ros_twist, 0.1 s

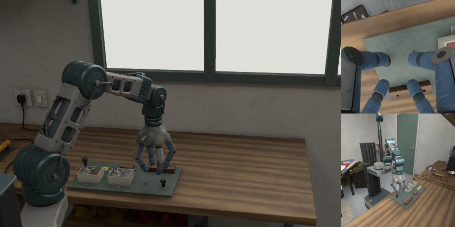R 594 -189 92, 0 1 -100, 87 50 0, 50, tips 0 -34 157, 34 0 157, 0 35 158, -35 0 158. Camera -746 -505 853, 91 17 -38, 17 -98 -3

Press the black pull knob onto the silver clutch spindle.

twist: {linear: {x: -0.015, y: -0.059, z: -0.076}, angular: {x: 0.05, y: 0.05, z: 0.68}}
gripper: {position: 0.050}
thumb: {thumb_x: 0.000, thumb_y: 0.000, thumb_z: 0.000}
index: {index_x: 0.000, index_y: 0.000, index_z: 0.000}
middle: {middle_x: 0.000, middle_y: 0.000, middle_z: 0.000}
ring: {ring_x: 0.000, ring_y: 0.000, ring_z: 0.000}
